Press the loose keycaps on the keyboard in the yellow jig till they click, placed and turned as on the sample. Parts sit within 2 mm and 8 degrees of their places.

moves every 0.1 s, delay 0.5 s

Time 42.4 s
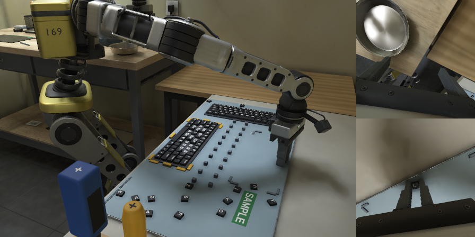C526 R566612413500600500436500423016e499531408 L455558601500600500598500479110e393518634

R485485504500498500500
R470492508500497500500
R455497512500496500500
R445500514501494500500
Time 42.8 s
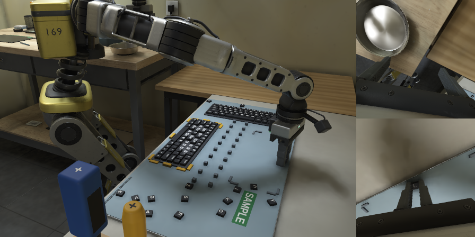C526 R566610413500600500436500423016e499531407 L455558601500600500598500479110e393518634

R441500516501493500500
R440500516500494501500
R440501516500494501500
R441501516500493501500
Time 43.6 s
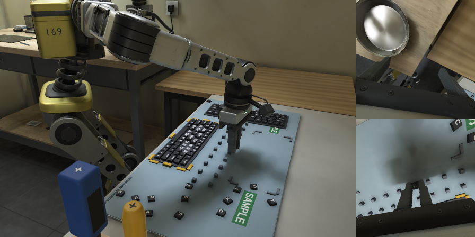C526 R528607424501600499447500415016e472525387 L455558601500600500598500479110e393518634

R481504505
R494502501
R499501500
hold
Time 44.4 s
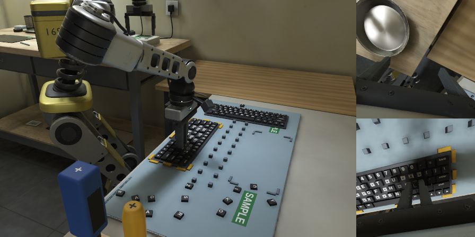C526 R499608431500600500456500410016e456523382 L455558601500600500598500479110e393518634

hold
R500499500
R500497500500500500479
hold
hold
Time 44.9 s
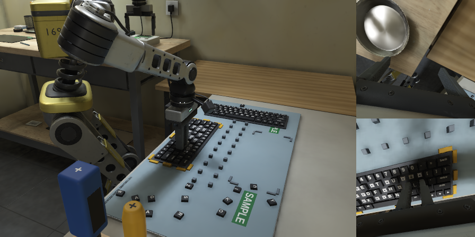C526 R500609432500600500456500410021e458523382 L455558601500600500598500479110e393518634

hold
R500501500
R499505500
R499509500
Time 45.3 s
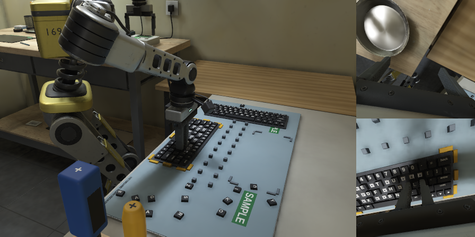C526 R500609432500600500456500410000e457523382 L455558601500600500598500479110e393518634

R499508500
hold
hold
R499500500
R500493498501501501518
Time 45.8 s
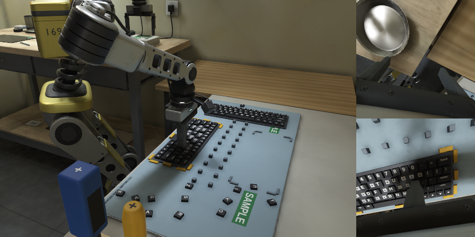C526 R500609432500600500456500410000e458523382 L455558601500600500598500479110e393518634

R506490488500503500500
R511493476500506500500
R517497463500509500500
R521499454500510500500
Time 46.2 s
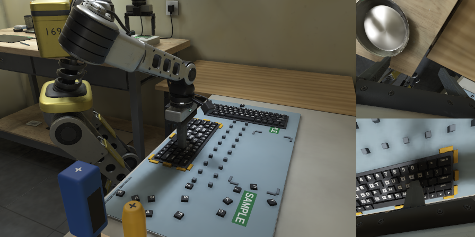C526 R500609432500600500456500410000e458523382 L455558601500600500598500479110e393518634

R522500451500511500500e491501498
R522500451500512500500e496503498
R522500451500512500500e501502500
R522500451499512499500e506502501
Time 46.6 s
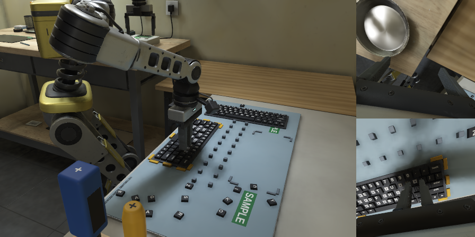C526 R505606419500600500447500415018e452522381 L455558601500600500598500479110e393518634

R522500451499512499500
R521501452500511500500
R518503460500509500500
R513505470499507500500
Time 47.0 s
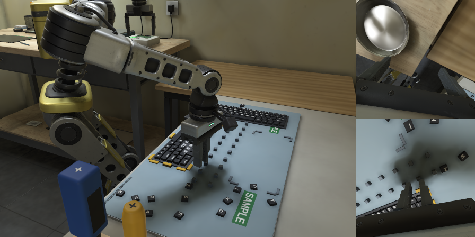C526 R513606400499600501434500424018e450522381 L455558601500600500598500479110e393518634

R507504484
R502502495
hold
hold
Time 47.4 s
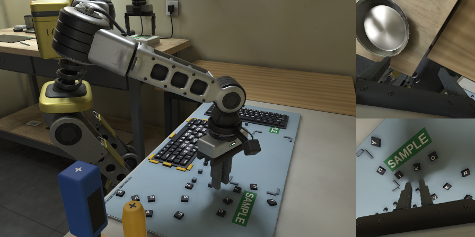C526 R522607380500600501423500436018e456523382 L455558601500600500598500479110e393518634

hold
hold
R500505500
R499509500
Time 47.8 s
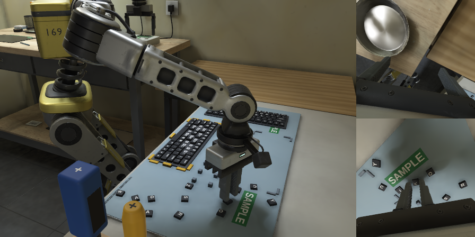C526 R524608376500600500421500438018e459523383 L455558601500600500598500479110e393518634

R499510500
R500508500
hold
hold
R500501500500501500497
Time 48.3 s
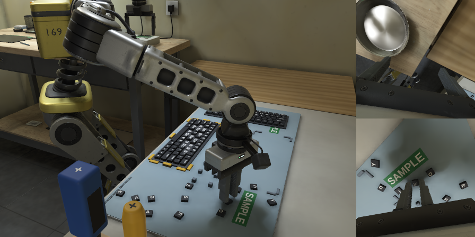C526 R524610376500600500421499438018e459524383 L455558601500600500598500479110e393518634

hold
R500501500500500500500
hold
hold
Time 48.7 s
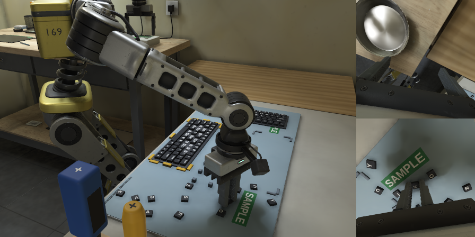C526 R524612376500600500421500438018e460524383 L455558601500600500598500479110e393518634

R500492500
R499484502500501500500
R495486513500507500500
R490492527500514500500
R485497540500521500500e485501497 Le500499500
R482499549500526500500
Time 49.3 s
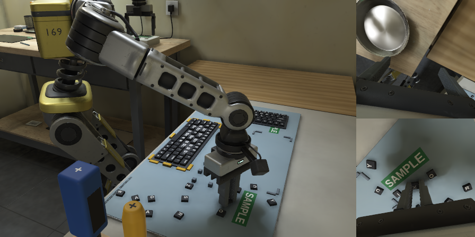C526 R524612376500600500421500439016e460524383 L455558601500600500598500479110e393518634

R481500553500529500500
R479501553500529500500
R480500553501529500500
R480500553501529500500e507502501
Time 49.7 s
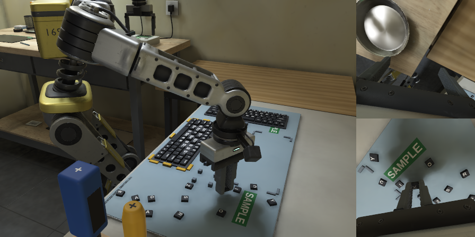C526 R520607387500600500411500455016e454523382 L455558601500600500598500480110e393518634

R480500553501529500500e512503502
R481501551501528500500e517503504
R484503543500523501500e520503505
R487505532500518501500
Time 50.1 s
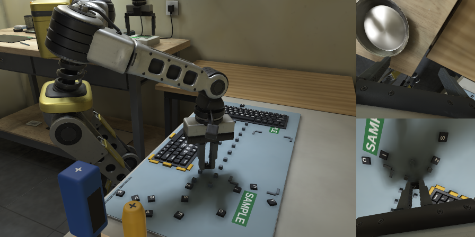C526 R511607410500600499400500497016e452522381 L455558601500600500598500479110e393518634

R493504517500510500500
R498502505
R500500500501501500500
hold
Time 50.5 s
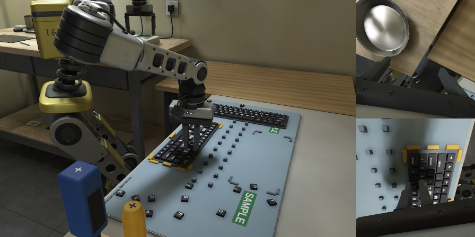C526 R503607432500600500406500535016e459524383 L455558601500600500598500479110e393518634

hold
R501502501
R501504501500500500505
hold
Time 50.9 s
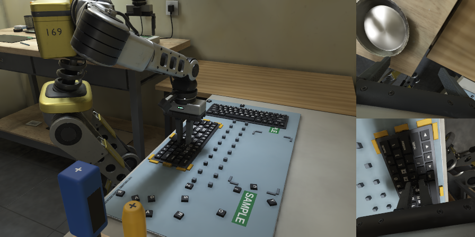C526 R501608436500600500410500544016e462524383 L455558601500600500598500479110e393518634

hold
hold
hold
R500499499
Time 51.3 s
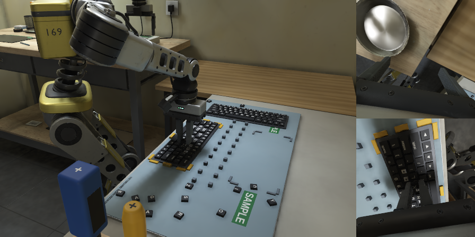C526 R502609436500600500410500544021e463524384 L455558601500600500598500479110e393518634

R500497499500500500479
R500497500
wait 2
R500501500
R500505500
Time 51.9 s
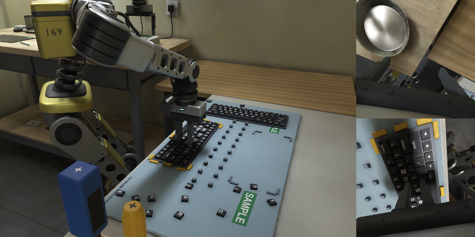C526 R502609436500600500410500544021e462524383 L455558601500600500598500479110e393518634

R500509500
R500507500
hold
hold
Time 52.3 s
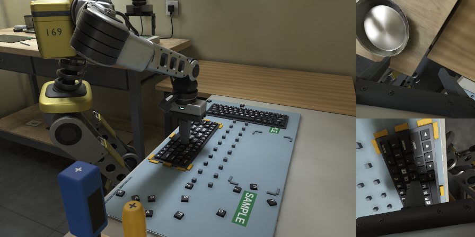C526 R502608436500600500410500544000e462524383 L455558601500600500598500479110e393518634

R500499500
R501492498500500500518
R509490489500498500500
R518493479500496500500
R527497468500494500500
